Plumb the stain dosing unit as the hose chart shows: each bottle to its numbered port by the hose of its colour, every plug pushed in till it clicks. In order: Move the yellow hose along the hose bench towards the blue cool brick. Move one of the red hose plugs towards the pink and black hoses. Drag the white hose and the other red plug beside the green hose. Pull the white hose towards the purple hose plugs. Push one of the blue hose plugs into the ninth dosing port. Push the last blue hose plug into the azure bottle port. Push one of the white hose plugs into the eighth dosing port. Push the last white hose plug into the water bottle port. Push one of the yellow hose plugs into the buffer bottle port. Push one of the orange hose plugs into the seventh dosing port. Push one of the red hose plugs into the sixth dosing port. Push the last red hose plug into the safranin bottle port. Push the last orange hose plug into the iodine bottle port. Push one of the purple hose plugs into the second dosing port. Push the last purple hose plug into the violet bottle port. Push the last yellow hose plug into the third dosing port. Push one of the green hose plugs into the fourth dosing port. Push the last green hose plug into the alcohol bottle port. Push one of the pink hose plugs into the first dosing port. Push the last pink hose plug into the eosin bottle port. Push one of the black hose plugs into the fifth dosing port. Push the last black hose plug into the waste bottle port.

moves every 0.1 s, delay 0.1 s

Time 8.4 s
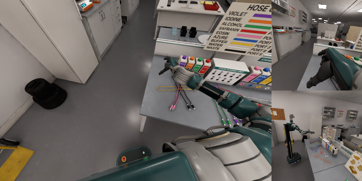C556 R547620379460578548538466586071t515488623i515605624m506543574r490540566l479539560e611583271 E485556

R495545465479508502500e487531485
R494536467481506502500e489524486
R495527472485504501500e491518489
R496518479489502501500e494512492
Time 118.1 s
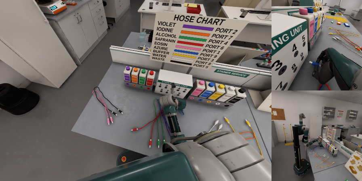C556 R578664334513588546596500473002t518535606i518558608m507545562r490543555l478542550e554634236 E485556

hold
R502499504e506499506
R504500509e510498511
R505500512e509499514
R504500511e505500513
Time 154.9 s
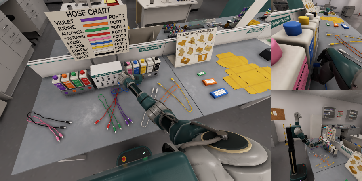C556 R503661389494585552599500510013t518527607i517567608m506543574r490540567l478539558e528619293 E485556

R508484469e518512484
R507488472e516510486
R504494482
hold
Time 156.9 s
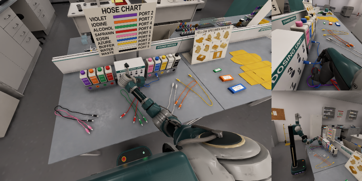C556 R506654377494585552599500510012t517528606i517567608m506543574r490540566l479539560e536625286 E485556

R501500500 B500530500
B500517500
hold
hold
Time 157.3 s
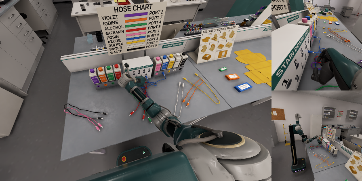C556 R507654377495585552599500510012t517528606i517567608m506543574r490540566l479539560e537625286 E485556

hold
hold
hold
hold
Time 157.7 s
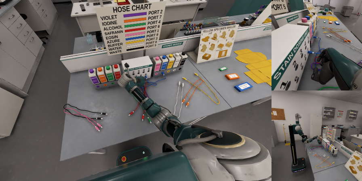C556 R506654377494585552599501510012t517528606i517567608m506543574r490540566l479539560e535625286 E485556

hold
hold
R521498498500503500500t500497500i500502500
R544496498499507500500t499492500i499507499
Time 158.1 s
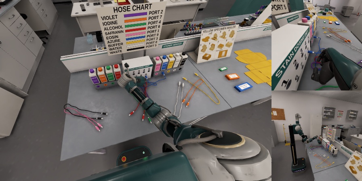C556 R506654377494585552599500511012t517528606i517567608m506543574r490540566l479539560e535625286 E485556

R560497497498510500500t498487503i498513502
R562498498498510500500t497484510i498513508e531500496
R562499497498511500500i499510508e531498497
R562498498498512500500i500506506e529497497
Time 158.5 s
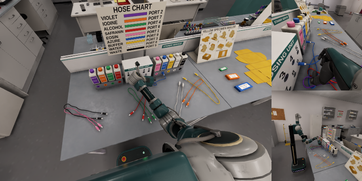C556 R527653376500586551600501499031t516515610i515579611m506543574r490540566l479539560e546626283 E485556

R562499497498512500500t500498502e526496497
R563499497498512500500i500501501e526495497
R563500497498512501500t501500500e525494498
R563500498498512501500e523493499
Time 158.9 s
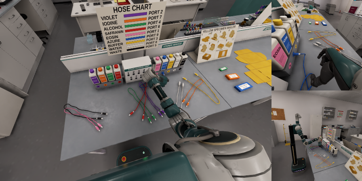C556 R553653376507588548598501483041t514509617i515585617m506543574r490540566l479539560e557624282 E485556

R562500498499511500500e522493500
R559501498499510500500e521492501
R547507497499508500500e516494500
R532511498499506500500
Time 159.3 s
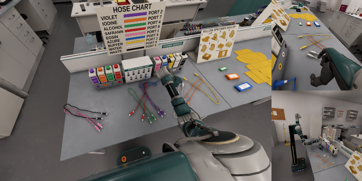C556 R578653375513589544595502468040t515509616i515585617m506543574r490540566l479539560e566621281 E485556

R515509498
R505503499
hold
hold
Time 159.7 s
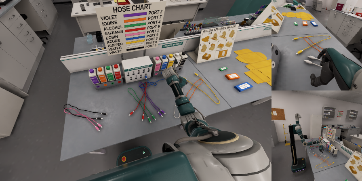C556 R587657374515589543593502463040t515509616i515585617m506543574r490540566l479539560e568620281 E485556

hold
R505507509500499500500
R510515519500498500500
R511519521500497500500
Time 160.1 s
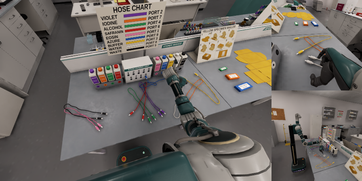C556 R589659377515589543593502463040t515509616i515585617m506543574r490540566l479539560e568620282 E485556

R507518516
R503516508
R501514503
R502512498
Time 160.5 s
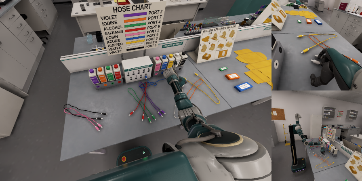C556 R591666383514589543594502465040t515509616i515585617m506543574r490540566l479539560e566618287 E485556

R504509497
R506504496
R508501496
R509501495
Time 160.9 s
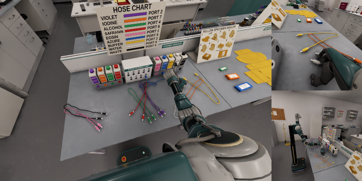C556 R594669382514589543594502465040t515509616i515584617m506543574r490540566l479539560e566618287 E485556

R509500495
R506500496
hold
R500500499i499501501
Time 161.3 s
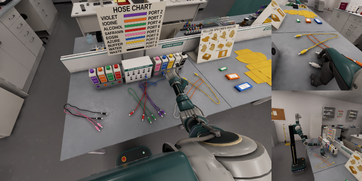C556 R597669381514589543594501465040t515509616i515584617m506543574r490540566l479539560e567618286 E485556

Ri499502501
Rt500502496i500498496
R500501499t501508490i501493490
R500502500t501512491i501489491
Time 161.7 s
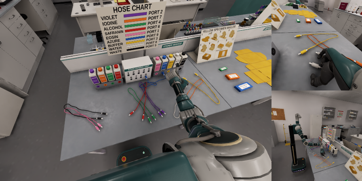C556 R597670381515589543594501465037t515510614i515582615m506543574r490540566l479539560e567618286 E485556

R499503500t501511494i501490495
R499503500t501510498i501491499
R499503500t501508500i501495500
Rt501504500
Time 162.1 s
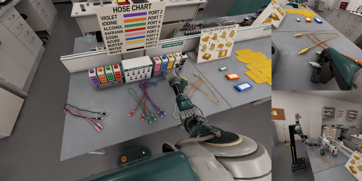C556 R597671381514589543594502465017t517524606i517569608m506543574r490540566l479539560e567618286 E485556

R499500499t500501499i501494498m500500499r500500499l500500499
Rt500496500i500498500m500501500r499500500l500499500
Rt500501500i500499500m500501500r499500500
R500499499t501510497i502491497m500500499r500500499l500500499
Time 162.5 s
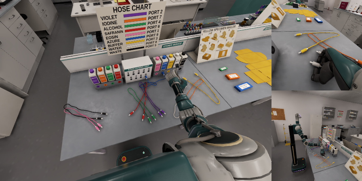C556 R597672382514589543594502465014t517525606i518566607m506544574r490540566l479539559e567618287 E485556

Rt500501500i500500501m500499500r501500500l501500500
Rt500503499i500497499
R499501499t500496502i499505502m500500501r500500501l500500501
R499503499
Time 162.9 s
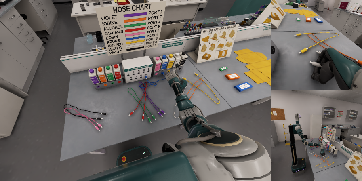C556 R597672382514589543594502465008t517530606i518563607m506543574r491540566l479539559e567618287 E485556

Rt500498501i499503501
hold
Ri499502501
Ri499503501
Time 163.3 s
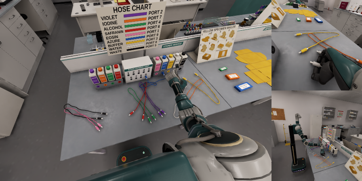C556 R597672382514589543594502465010t518529606i518565607m506543574r490540566l478539560e566618287 E485556

Rt499499500
hold
hold
Rt500498501
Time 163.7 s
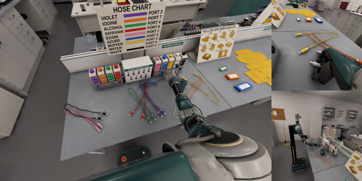C556 R597672382514589543594502465011t517528606i518565607m506543574r490540566l478539560e566618287 E485556

Rt500502500i500499501
Rt500504500i500496501
hold
R499502498t500504500i500496500
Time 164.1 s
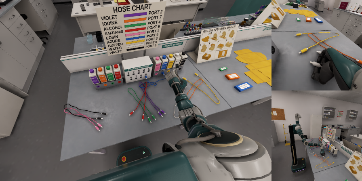C556 R597672382515589543594502465008t517530606i518564607m506543574r490540566l478539560e566618287 E485556

Ri500495500
hold
Rt500502500i500496500
Rt500501499i500497499r500500499
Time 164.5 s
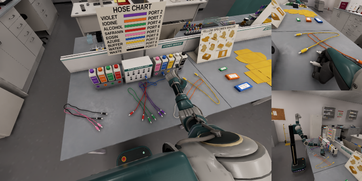C556 R597672382515589543594502465003t517533606i518559607m506543574r490540566l478539560e566618287 E485556

Rt501508496i502491496m500500497r500500497l501500498
Rt502515492i503486492
Rt502516491i503485491m500500497r500500497l501500497
R499496498t502516492m500500497r500500497
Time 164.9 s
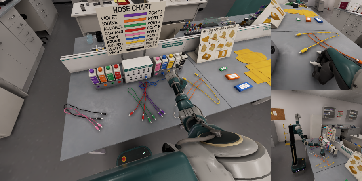C556 R597672382514589543594502465001t518534605i519557606m506543572r490540564l479539558e566618287 E485556

R499491498m500500497r500500497l501500497
R499482498t501514493i502487493m500500497r500500497
R499476498t501509496i501491496m500500497r500500497l500500498e509496499
R500471499t501506497i500493497m500500497r500501497l500500498
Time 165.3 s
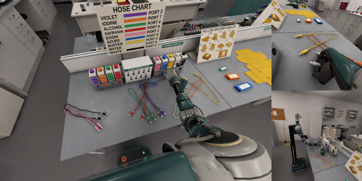C556 R597668381514589543594502465001t517535606i521557607m506543568r490540560l479539555e567618286 E485556

R500472499m500500497l500500498
R499481499m500500497r500501498l500501498
Rm500501498
hold
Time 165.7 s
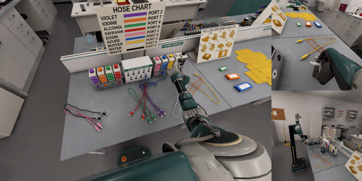C556 R597659382514589543594502466001t517534606i518558607m506544564r491541557l479540552e570617286 E485556

Rm500501499r499501499l500501499
hold
hold
Rr500502499l500501499
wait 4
B503500500
B513501500
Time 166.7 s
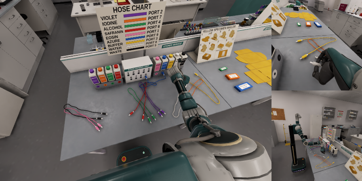C556 R597659382514589543594502465002t517534606i518558607m506545563r490543556l478542550e570617286 E485556

B524502500
B530502499
B525502500
R500499499 B513501500
